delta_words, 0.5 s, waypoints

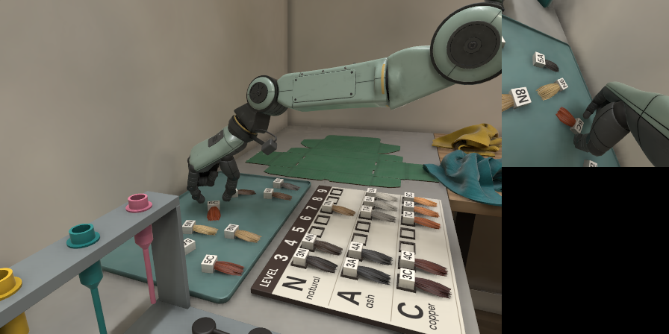R -96 311 727, -4 96 29, -100 -1 -10, 22, tips 19 27 148, 20 84 150, 8 53 90, -14 49 80. Base. Camera 1149, -1 32 95, 100 3 0

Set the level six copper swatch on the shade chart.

R left 1 down 11 near 1 tipright 1 close 17t500513500i501488500m501500499r500500499 B500500500
